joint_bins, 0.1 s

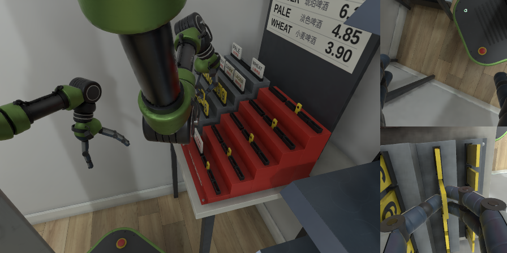R joints -26 19 93 -32 -96 -121, 558 -37 135, -6 6 -100, -75 66 8, 0, tips 0 -8 145, 12 8 146, -12 9 146. L joints 3 -29 114 2 -110 -40, 241 165 -28, 14 -44 -89, -83 43 -35, 126, tips 0 75 145, 12 -74 147, -12 -74 147. Torso joints 669. Base. Camera -70 -391 549, 65 43 -62, 55 -83 1

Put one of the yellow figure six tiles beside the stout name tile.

128 126 142 127 119 122 0 128 128 128 128 128 128 128 128 128 128 128 128 128 128 128 255 128 128 128 128 128 128 128 128 128 128 128 128 128
